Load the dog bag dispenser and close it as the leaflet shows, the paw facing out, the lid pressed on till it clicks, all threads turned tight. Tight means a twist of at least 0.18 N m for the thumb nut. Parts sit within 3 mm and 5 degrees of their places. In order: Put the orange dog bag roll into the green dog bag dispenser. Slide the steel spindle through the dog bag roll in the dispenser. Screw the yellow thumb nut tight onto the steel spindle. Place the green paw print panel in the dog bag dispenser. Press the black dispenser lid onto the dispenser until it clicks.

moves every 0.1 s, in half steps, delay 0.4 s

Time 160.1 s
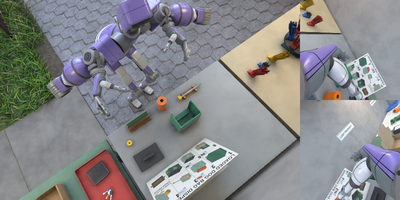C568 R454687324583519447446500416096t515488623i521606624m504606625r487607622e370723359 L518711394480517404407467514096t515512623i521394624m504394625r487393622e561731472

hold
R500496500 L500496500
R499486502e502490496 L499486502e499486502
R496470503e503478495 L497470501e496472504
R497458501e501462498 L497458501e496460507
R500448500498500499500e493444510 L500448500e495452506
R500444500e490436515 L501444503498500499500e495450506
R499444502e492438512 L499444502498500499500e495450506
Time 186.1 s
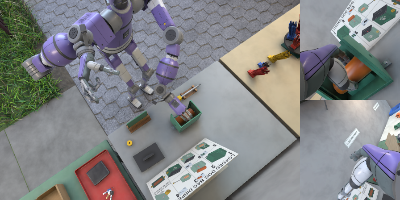C568 R454650324583519447446500416096t515488623i523606624m506606625r490540570e365682364 L532785336551582475453551572050t514489624i521424626m504424625r487426622e516719428

Rt500511500i501488500m500488500 Lt499501500i500499500m500499500r500498500
Rt500511500i500489500m500488500 Lt500502500i500498500m500498500r500498500
Rt500512500i500489500m500488500 Lt500502500i500498500m500497500r500497500
Rt500514500i500489500m501488500 Lt500505500i500493500m500492500r500493500
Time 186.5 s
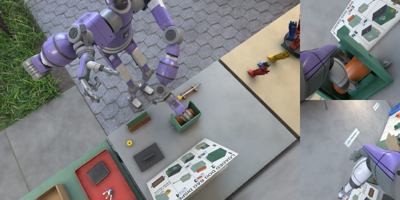C568 R454650324583519447446500416090t515494624i523596626m506601625r490540566e365682364 L532785335551582474453551572052t515490624i521423626m504423626r487426622e516720428

Rt500512500i500488500m501488500 Lt500503500i500493500m500490500r500490500
Rt500510500i500490500m500488500 Lt501500500m500490500
Rt500509500i500494500m500495500 Lm501490499
Rt500502500i500497500m500495500 Lm501490499r501499500
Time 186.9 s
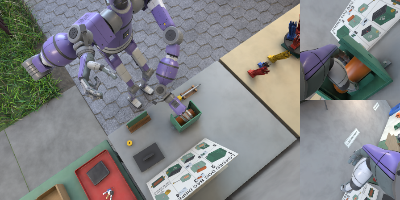C568 R454650324583519447446500416060t515508624i524581626m506585625r490540566e365682364 L532785335551582474453551572056t514492624i521420626m504421626r487422622e516720428

Rt500503500m500496500 Lt500499500
Rt500502499i500497499m500498499 Lm500489500
Rt501515497i499493498m500494498r500501498
R504504497t500501500i500499500m500499500r500501500 L501494498m500488500
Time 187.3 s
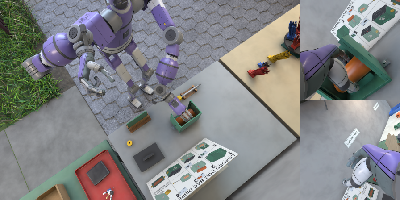C568 R454650324583519447446500416035t515521624i524570626m506573625r490540566e365682364 L532786336551582474453552572062t515493624i521414626m504418625r487414622e516720428

R512520495501492507500t501508498i499497499m500495499r500500498 L491478504
R524538492501484516500t499495501i500504501m500502501r500500501 L479458510e522474504
R535560493504476524500 L471440514e529470510
R544574497505470530500i501504501 L468428520501502503500m500503501e537468516
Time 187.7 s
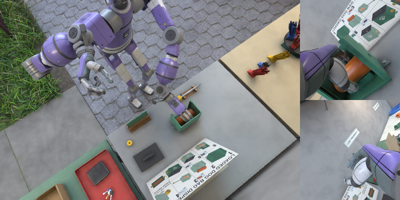C568 R454650324583519447446500416022t516529623i523565624m506568624r490540565e365682364 L532786336551582474453552572062t515493624i521414626m504417625r488414622e516720428

R553588506507462535500 L479416534507514508500m500507501e569458541
R558598513508456538500 L496414552513528515500m500507501e597448571
R563600522506454537500e528558480 L527418572515538523500m500505500
R565602526506454537500e511528492 L550428588518542527500
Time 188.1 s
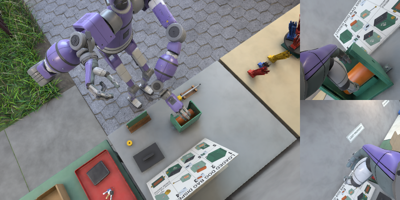C568 R459660323586530458458495410028t515526624i523568625m506569625r490540566e368689360 L527776338551582474453552572068t515493624i521414626m504406625r488414622e520716429

R560598528503458535500e506508496 L564446597517544529500e599438646
R555588529501464530500e522518487 L568454597511542528500e578452653
R559592534499466529500 L573464597505542527500
R564592537497468528500 L572470594496538525500
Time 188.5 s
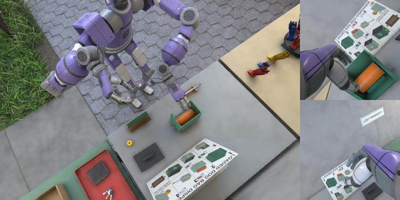C568 R472681327583554487489492401029t515525624i524569625m506569625r490540566e375703354 L528760350535590473464540584064t515493624i521414626m504414626r488414622e537705442

R563588536496474525500 L564478583490532520500e517454614
R555578534494480521500 L553486573486528515500e501442579
R553574533493484519500 L553488569483526512500
R560582537491486518500 L562490578475526510500e484428541
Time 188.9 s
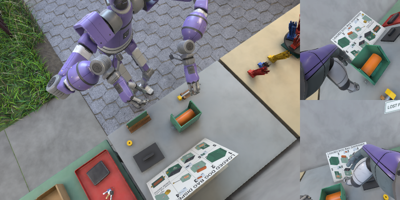C568 R483701335570571507517493402029t515525624i524569625m506569625r490540566e379708351 L540751369510595471485530594064t515493624i521414626m504414625r488414622e553694472

R570594544490486520500 L567492589469526509500e494474557
R573596550488488519500 L561506597468526506500e506530577
R573592552488492519500 L554512589469522500500
R571594551489494517500 L546520579472516497500
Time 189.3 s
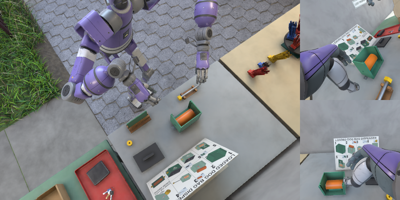C568 R495718343557581513532492406029t515525624i524569625m506569625r490540566e393718347 L551748384494592460501540592064t515493624i521414626m504414625r488414622e554682490

R571596551492496516500 L540518567478512496500e500560558
R570598553493496514500 L537518556486508497500e499548542
R569592554494496513500 L530514544492504498500e497530528
R562588551496496513500 L515506523
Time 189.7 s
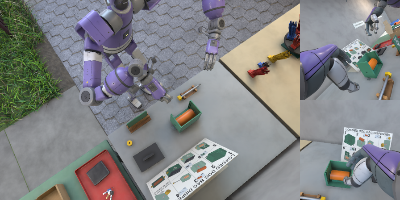C568 R509738353544589510541490409029t515525624i524569625m506569625r490541566e410730347 L562748402484580442514560579064t515493624i521414626m504414625r488414622e554683504

R556582546498494513500
R549574540500494513500
R544568538500492513500e547516526
R536556531500492513500
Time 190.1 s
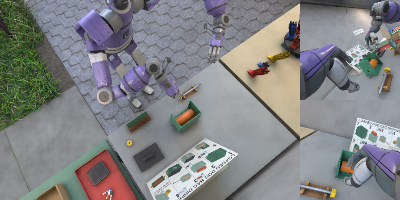C568 R523758364535594507545490411029t515525624i524569625m506569625r490541566e428740353 L569751413483574435519567572064t515493624i521414626m504414625r488414622e554693513

R529548523500490513500
R521540517501488516500
R513528509500490513500
R507514504501494507500
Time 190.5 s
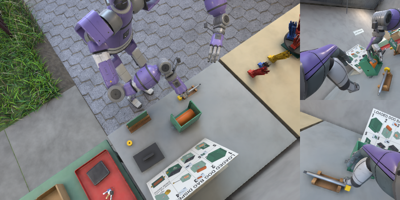C568 R533773372525597508550494414029t515525624i524569625m506569625r490541566e439746360 L569751413483574435519567572064t515493624i521414626m504414625r488414622e554693514

R502504501
hold
hold
R504516502
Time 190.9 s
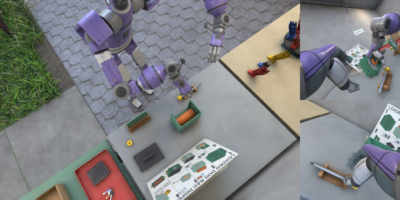C568 R536781376514599509556500417029t515525624i524569625m506569625r490541566e445747363 L569751413483574435519567572064t515493624i521414626m504414625r488414622e554693514

R504534504
R505544507
R504540504
R505532503500498500500
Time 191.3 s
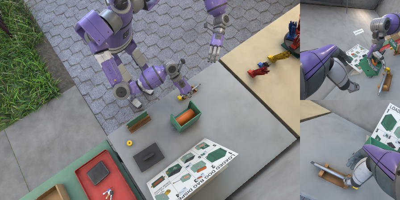C568 R536781375514599509556500417029t515525624i524569625m506569625r490541566e446747363 L569751413483574435519567572064t515493624i521414626m504414625r488414622e554693514

R504526502
R502514501
hold
R500500500
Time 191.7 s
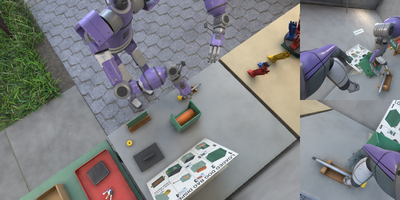C568 R537789376514599509557500417029t515525624i524569625m506569625r490541566e445750366 L569751413483574435519567572064t515493624i521414626m504414625r488414622e554693514

hold
Rt500502500i500497500m500497500
Rt500504500i500495500m500495500
Ri500495500m500495500
Rt500503500i500495500m500495500
Rt500503500i500495500m500495500
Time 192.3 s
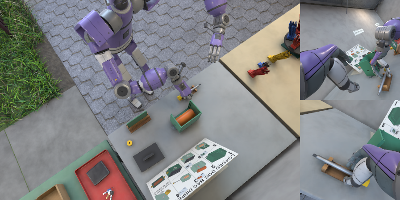C568 R538792377514599510557500418029t515525624i524569625m506569625r490541566e445751367 L569751413483574435519567572064t515493624i521414626m504414625r488414622e554693514

Ri500495500m500495500
Rt500503500i500494500m500495500
Rt500503500i500494500m500495500
Rt500503501i500494500m500495500
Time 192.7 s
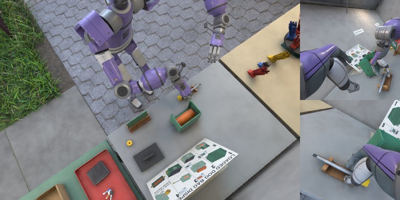C568 R538792377514599510557500418020t515529624i524564625m506563625r490541566e445751367 L569751413483574435519567572064t515493624i521414626m504414625r488414622e554693514

Rt500499500m500495500
Rt500504499i499497499m500498499
Rt501512496i498495497m499496497r500500497
Rt502519494i498493497m499495496
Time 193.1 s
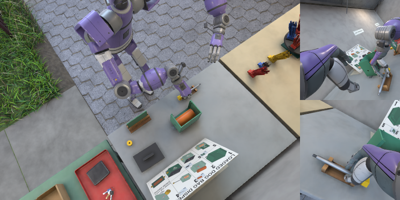C568 R538792377514599510557500418011t515532624i524557626m506557625r490541566e445751367 L569751413483574435519567572064t515493624i521414626m504414625r488414622e554693514

Ri498493497m499494496
R500496500i498491497m500492497r500500497
R500474500e504486491
R497452496r500500497e505478485
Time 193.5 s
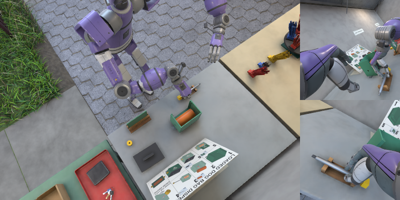C568 R538792377514599510557500418008t515532624i524555626m506555625r490541566e445751367 L569751413483574435519567572064t515493624i521414626m504414625r488414622e554693514

R485436486502502501500r500501497e496474476
R466434470504504502500 L500502500
R444434446506506501500r500501497
R428444429509506500500
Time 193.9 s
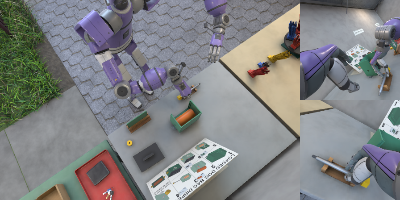C568 R538790377514599510557500418007t515533624i523555626m507555625r490541561e445750366 L569751413483574435519567572064t515493624i521414626m504414625r488414622e554693514

R418448414513506497500e408466452
R418450414513504496500m499492496r500501499e402460455
R418450410513504496500e400456463
R419454411515502496500e402456473
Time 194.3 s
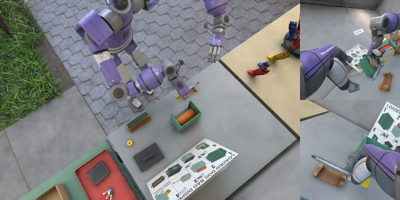C568 R532777371514598512555502417007t515533624i524555626m507555625r490542558e441745360 L569751413483574435519567572064t515493624i521414626m504414625r488414622e554693514

R422458405515500496500e404452481
R425466404513498496500e412454488
R425478395513496496500e420456494
R429494395512496499500
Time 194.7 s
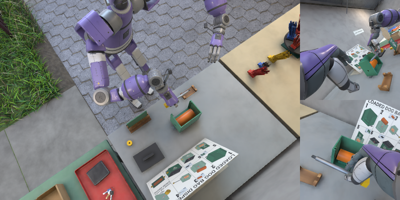C568 R515767353517597520552508415007t515533624i524555626m507555625r489543556e421738351 L569751413483574435519567572064t515493624i521414626m504414625r488414622e554693514

R436512395508494502500
R444536398504494506500
R459556412500494509500
R473568424496494513500
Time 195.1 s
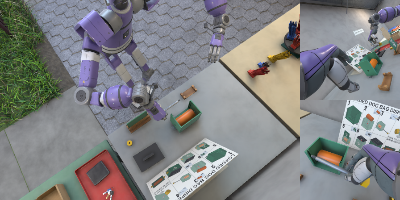C568 R499760333519593530554516417007t515533624i524555626m507555625r489543556e403728348 L569751413483574435519567572064t515493624i521414626m504414625r488414622e554693514

R489574445493494514500
R502574461492494516500
R517566479495496515500
R527552495496498513500
